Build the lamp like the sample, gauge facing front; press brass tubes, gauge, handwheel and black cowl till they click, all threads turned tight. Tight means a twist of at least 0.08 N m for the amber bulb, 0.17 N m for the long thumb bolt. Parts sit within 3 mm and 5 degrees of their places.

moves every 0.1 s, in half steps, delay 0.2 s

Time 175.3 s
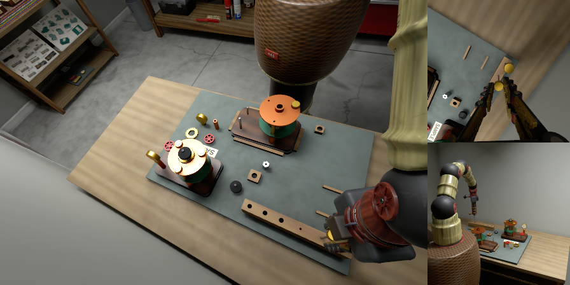C559 R541624260500600500511500401022e551503352

R499408506
R499396508
R499398514500492500500
R497414518500482500500
R495432525500472500500
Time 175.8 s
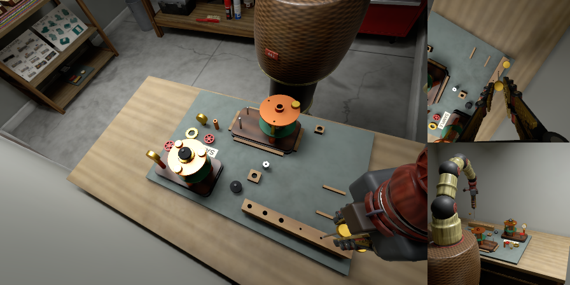C559 R541605260500600499511499401022e551493356

R494446531503466500500
R492458538503462500500
R490464545500462500500
R490472550500462500500
R489480556500462500500
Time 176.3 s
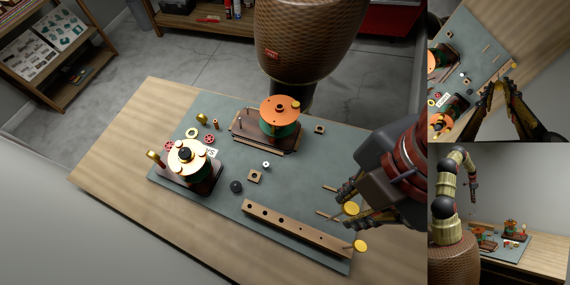C559 R540590267500600500540500408022e551481364

R490488557502462499500
R490492557503464500500
R489492556501464502500
R489492556500462500500
R488490557500462500500
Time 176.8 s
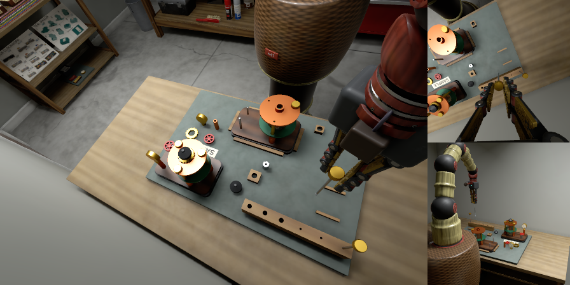C559 R537587282500600500569500427022e550471375

R489490559503462500500
R489490556503462500500
R489492556502464499500
R488494557500464500500
R488492557500462500500
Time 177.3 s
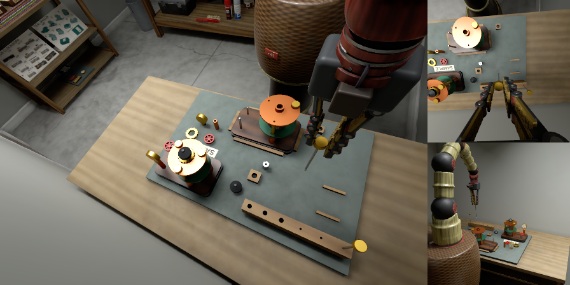C559 R534586296500600500590500456022e550464385

R490490557501462502500
R490490557501464502500
R489492556500464500500
R488492557502462499500
R489492556502462499500
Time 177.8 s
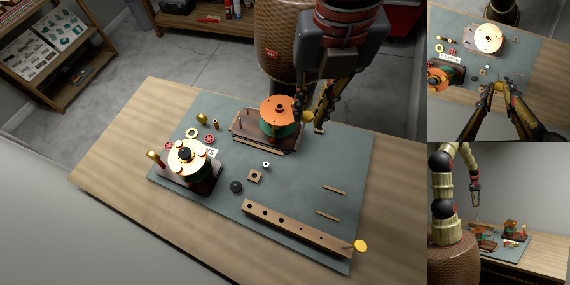C559 R531584310499600499599500489022e550457396

R489492556500462500500
R489492556501462502500
R489492556501462502500
R489492556501464502500
R488492557502464499500
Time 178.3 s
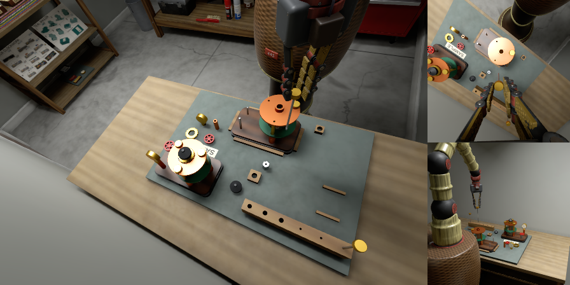C559 R528583325500600499597500525022e550453406

R488490557502462499500
R489492556500462500500
R489492556501462502500
R490492557501462502500
R489492556500464500500
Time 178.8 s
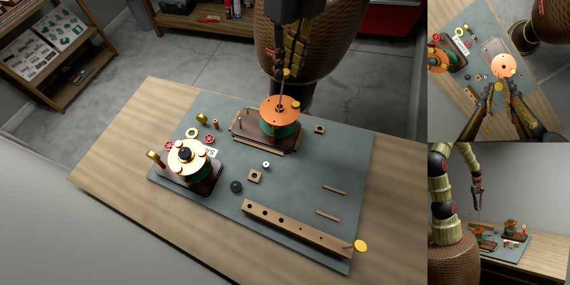C559 R525582339500600499583500556022e551449417

R489494556500464500500
R489496556503464500500
R489500553503466500500
R492508535500478500500
R497514518500492500500
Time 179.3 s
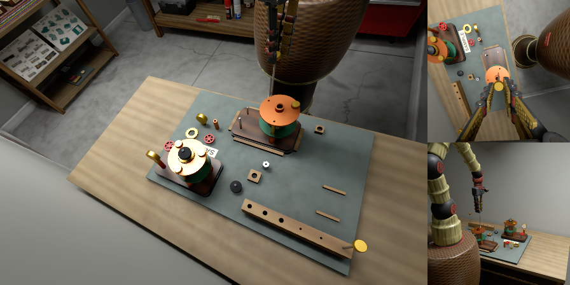C559 R522582353500600500559500581022e553446428

R499510506
hold
hold
hold
hold
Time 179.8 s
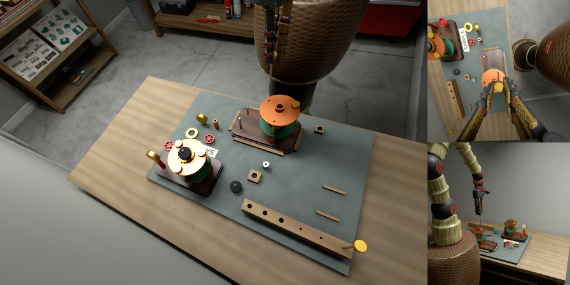C559 R521584356500600500553500585022e552446429

hold
R497508497
R496518493502500499500
R498520494
R499514498
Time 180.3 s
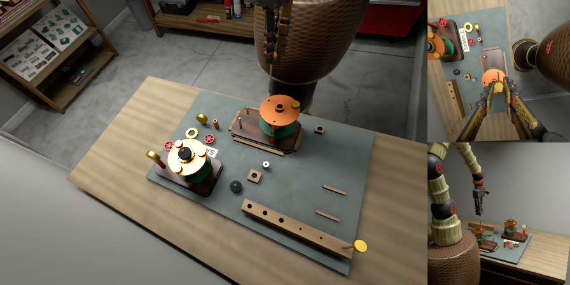C559 R521586356500600500553500585022e552447428

R501508504
R502504506
R501500504
R500502503
R498508501
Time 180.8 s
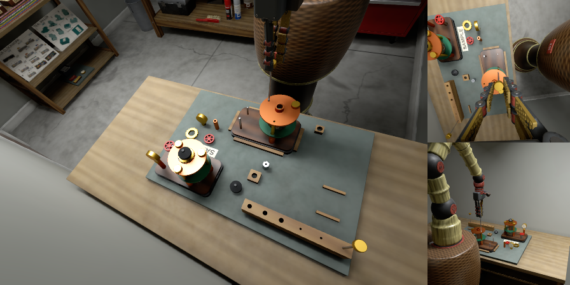C559 R521590355500600501553499585022e551448424

R500514503
R500508503
hold
R501496504
hold
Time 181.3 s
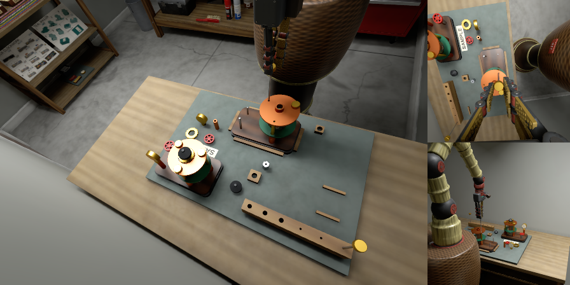C559 R520592355501600501553499585022e550449423

hold
hold
R500514503
R500536503
R501560504
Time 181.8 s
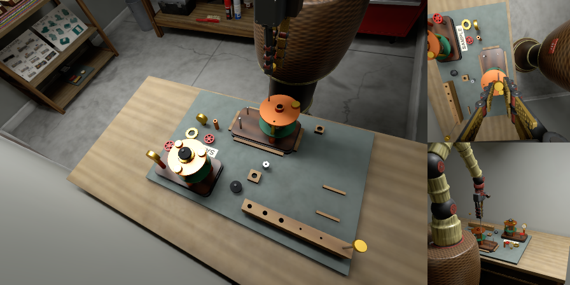C559 R520592355500600501553499585022e550449423

R500572503
R500578503
R500576503497500503500
R501564504
R501550504
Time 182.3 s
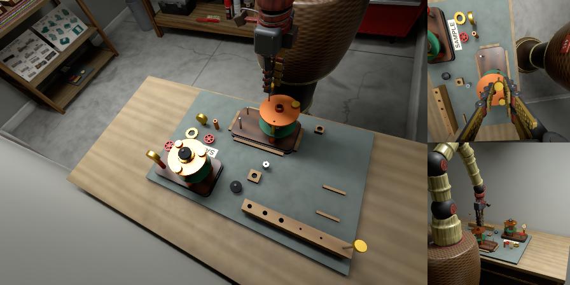C559 R520611355501600501553499585022e545456412

R501532504
R501520504
R500508503
hold
hold
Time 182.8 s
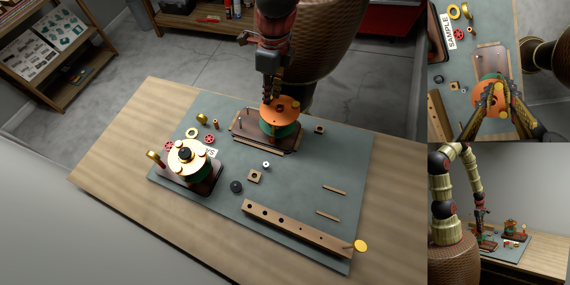C559 R520622355500600500553500585022e542463404

R500498503500542500500
R500498503500584500500
R500498503497602500500
R500498503498604501500
R500498503500604500500
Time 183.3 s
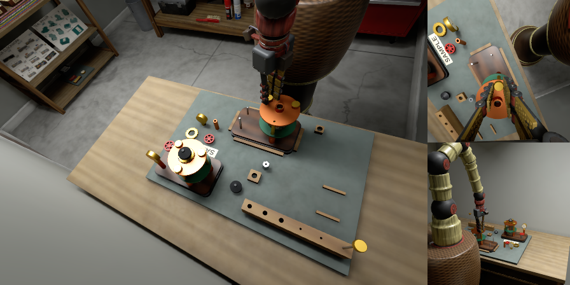C559 R520622355500600500582500558022e542463404

R500498503500602500500
R500498503498602501500
R500498503498604501500
R500498503498604501500
R501498504498604501500
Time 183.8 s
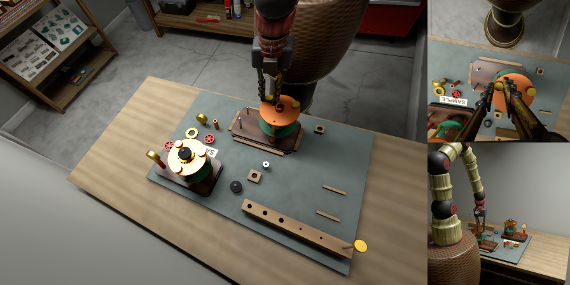C559 R520622355500600500594500466022e541463404

R501498504498604501500
R501498504500602500500
R501498504500602500500
R501498504500604500500
R501498504500604500500
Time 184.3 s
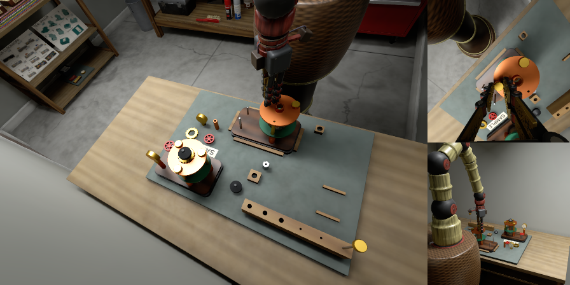C559 R520622355500600500527500404022e541463404

R501498504498604501500
R501498504498602501500
R503498503500602500500
R503498503499604498500
R503498503497604500500
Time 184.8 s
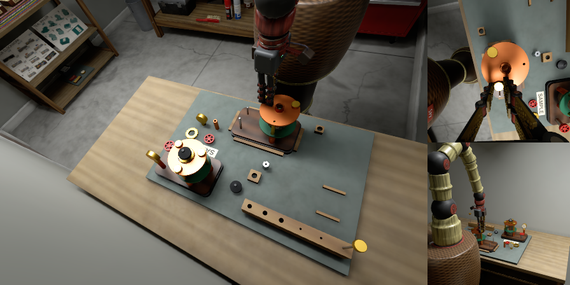C559 R520622355499600500437500423022e541463404

R503498503498604501500
R503498503500596500500
R503498503500560500500
R503498503498522501500
hold
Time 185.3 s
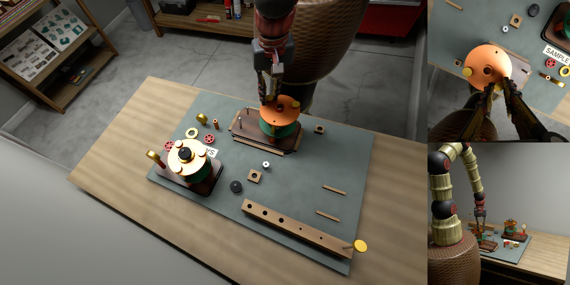C559 R520622355500600500400500502022e541462404

R500498503500500500500
hold
hold
R500498503500500500510
R500498503500500500506
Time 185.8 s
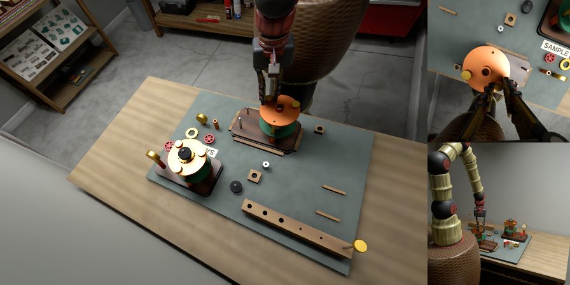C559 R520622355500600500400500506022e541462404

hold
hold
hold
hold
R501492504
R503472503
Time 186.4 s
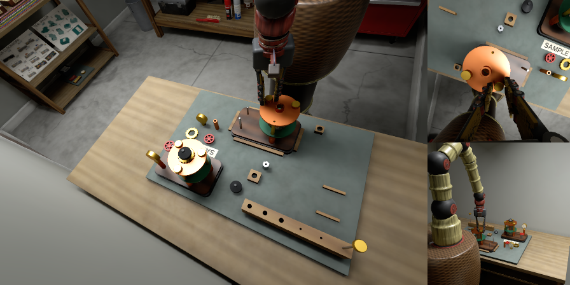C559 R520622355500600500400500506028e541463404

R501454502
R500462503
hold
hold
hold
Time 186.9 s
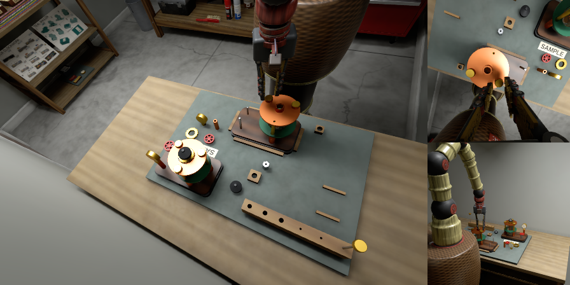C559 R520616355500600500400500506028e543459408

hold
hold
hold
R502498506
R501498504
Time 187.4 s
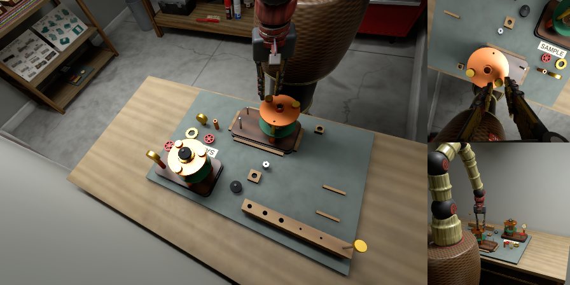C559 R520616355500600500400500506028e543459408

hold
hold
hold
R507492484500486500510
R513490466500472500500
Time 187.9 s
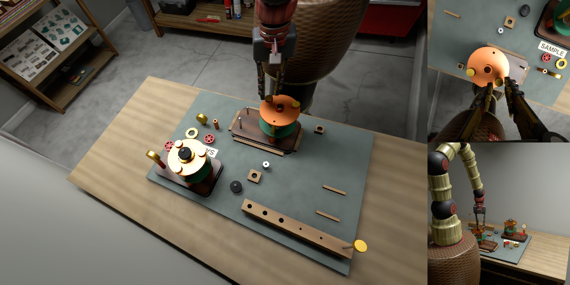C559 R520616355500600500400500506028e543459408

R515490456500466500500
R514494454500464500500
R515496456500462500500
R514496457497462500500
R515496459497464500500
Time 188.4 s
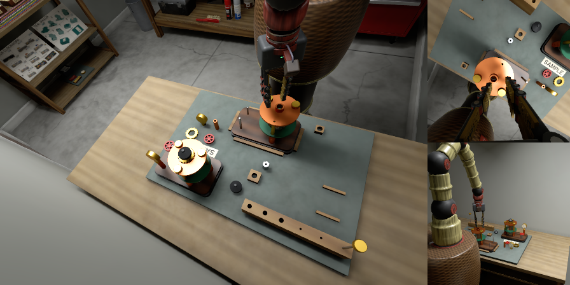C559 R523615346499600501401500483037e544460403

R515496459499464498500
R515496456500462500500
R514496454500464500500
R515498456499464498500
R517498458499462498500
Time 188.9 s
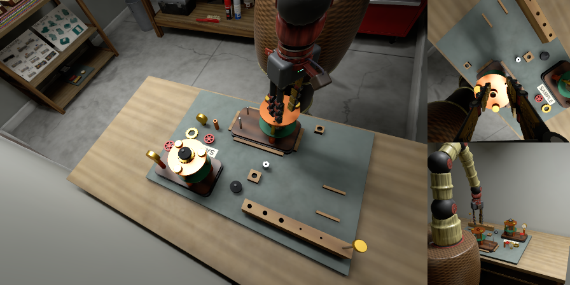C559 R527615334499600500413500450038e546463396

R515496456499462498500
R517496458500464500500
R514496457498464501500
R515496456497464500500
R514498457499464498500
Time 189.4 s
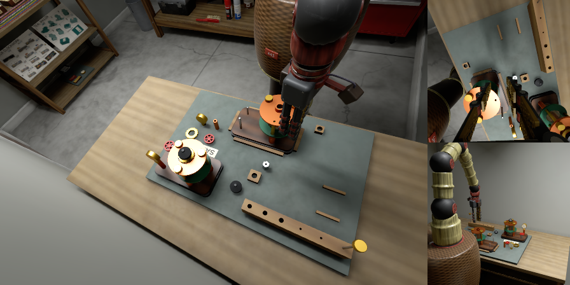C559 R532615321500600501435500424038e547467388

R514498457500464500500
R515498456500462500500
R515496456499462498500
R515496459499464498500
R515496459498464501500
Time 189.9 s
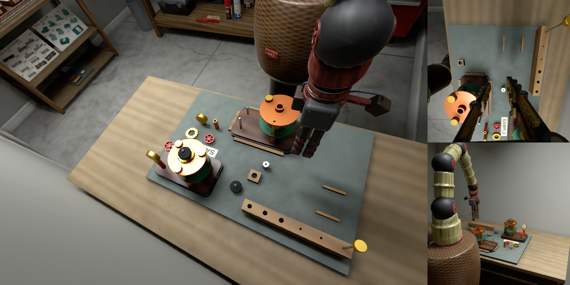C559 R536615309500600501465500406038e549471381

R515496456498464501500
R515498456499462498500
R514498457499462498500
R515496456499464498500
R517496458500464500500
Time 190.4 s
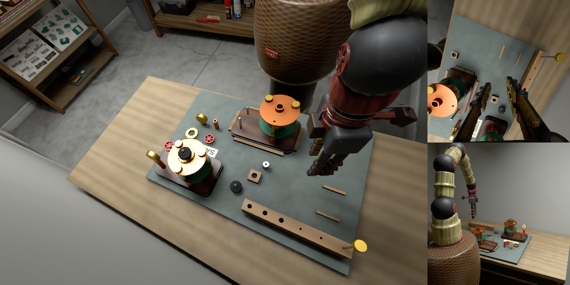C559 R539615297499600500496500400038e551476374

R515496456498464501500
R514496457498464501500
R514496457499462498500
R517496458499462498500
R517498458499464498500
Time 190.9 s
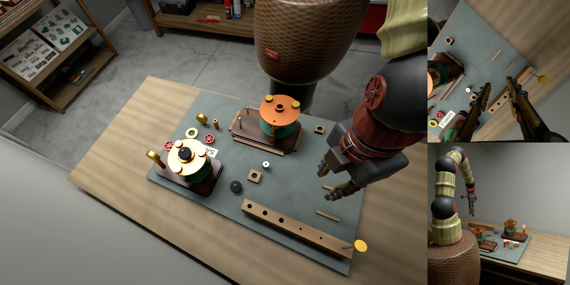C559 R544615283499600500533501406038e553482367

R515498456498464501500
R514498457498464501500
R514496457499462498500
R514498457499462498500
R517498458500464500500
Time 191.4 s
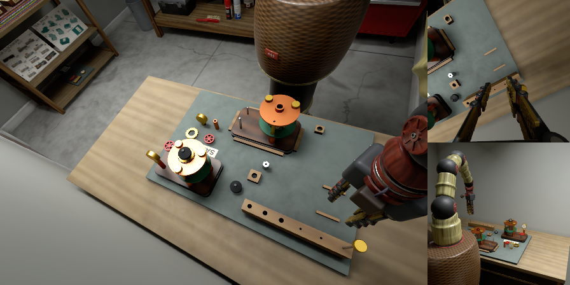C559 R548616271499600500563501423038e555489360

R517498458498464501500
R517500458497464500500
R513504463499466498500
R508510475500480500500
R502512490498492501500
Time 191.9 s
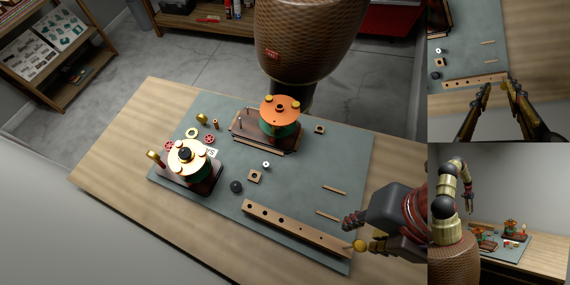C559 R552616258500600500586500449038e557498352

R500508500
R501498504
hold
hold
R500510503
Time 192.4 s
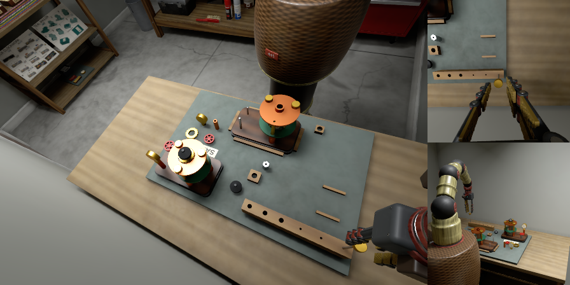C559 R553619254499600500591501458038e557503350

R498520504
R498522504
R500514503499502498500
hold
R499498506500500500500
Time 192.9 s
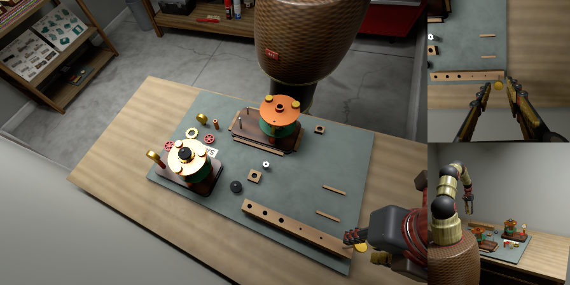C559 R553623254499600500590501457038e557505349

hold
hold
R500496503500500500477
Re500534500
hold
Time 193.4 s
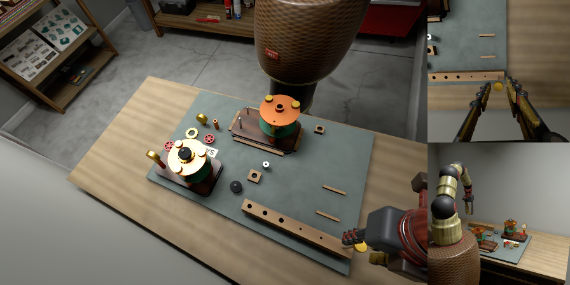C559 R553624254500600500590500457038e557506349

Re499528498
hold
hold
hold
hold
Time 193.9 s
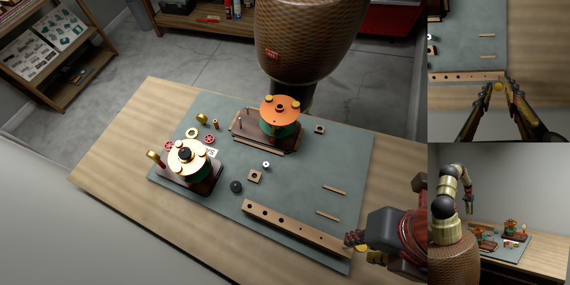C559 R553624254500600500590500457026e557507349

hold
hold
R501492504500500500490
R501470504
R501440504
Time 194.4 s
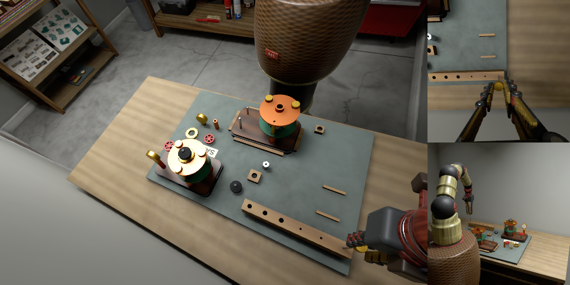C559 R553624254500600500590500457022e557507349

R499410506
R499398508500498500500
R496402517500490500500
R490416526500480500500
R484434540500472500500
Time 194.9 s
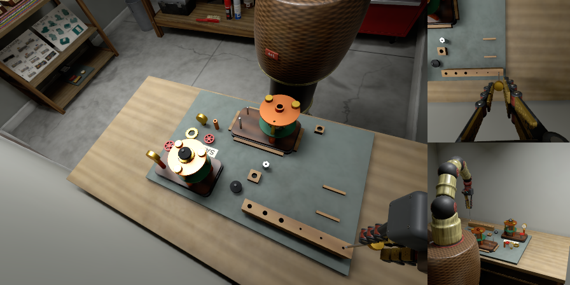C559 R553606255500600500591500458022e557497353

R480446551502468499500
R476462562502464499500
R475474567503464500500
R475482570501464502500
R474484569501464502500
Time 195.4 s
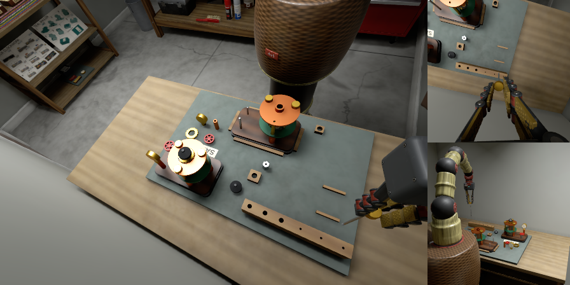C559 R548592267500600499599499486022e555482364

R472484570500464500500
R472484570502464499500
R472484570503466500500
R472486570501466502500
R475486570500464500500
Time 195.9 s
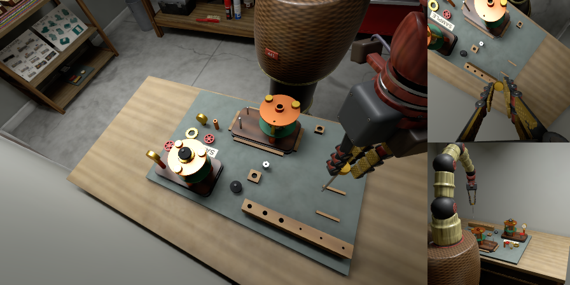C559 R541589285500600499598500519022e552470377

R475484570500464500500
R474484569501464502500
R472484570503464500500
R472486570503466500500
R474486569500466500500
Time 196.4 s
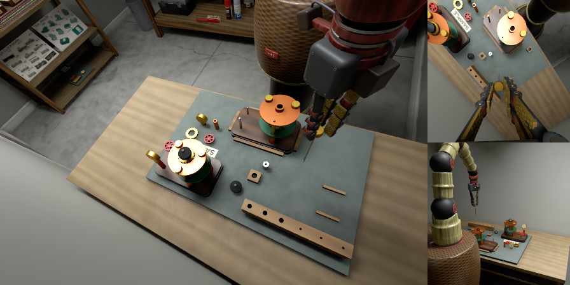C559 R533586303500600499586501550022e550461390

R474484569500464500500
R473484571503464500500
R472486570503464500500
R474488569501466502500
R476492562501468502500
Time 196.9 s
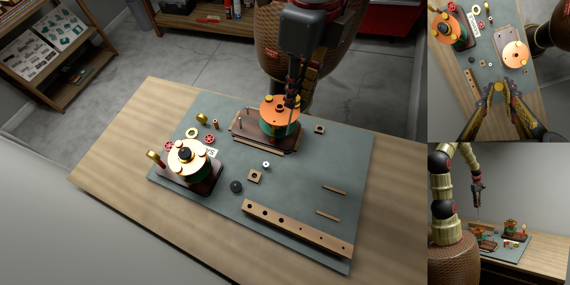C559 R526583321500600500565500576022e549454404

R481496552501474502500
R488506533500486500500
R494512515
R499510506
Re499518498
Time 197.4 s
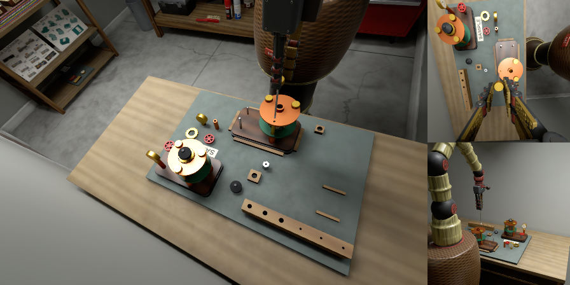C559 R521583334500600499547501588022e549451413

R500496503500500500500
hold
R501496507
R503504510
R506514513
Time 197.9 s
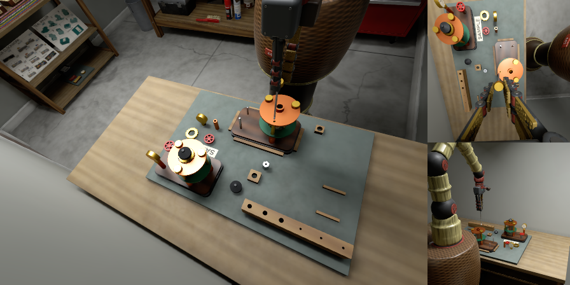C559 R521585334500600500547500588022e549452413

R505518512
R502514506
R501508504
R500502503
R501500504
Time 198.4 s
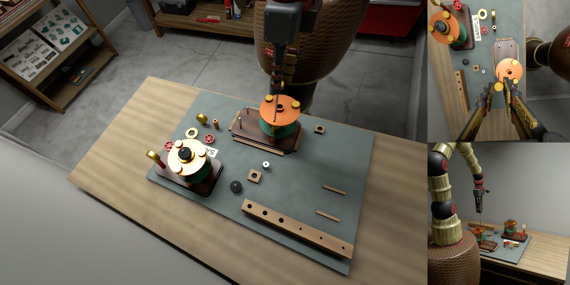C559 R522589335500600500547500588022e549453413

R501502504
R501508504
R500512503
R500508503
R500504503
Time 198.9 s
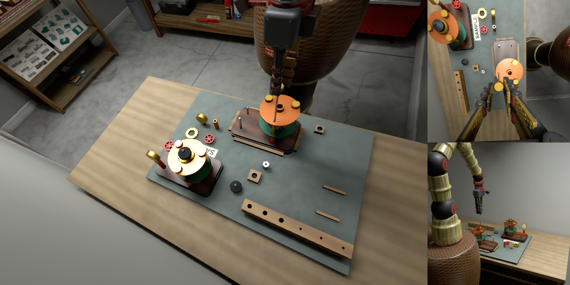C559 R522591335500600500547500588022e548454412

hold
hold
R501492504e503506503
R501482504
R501476504
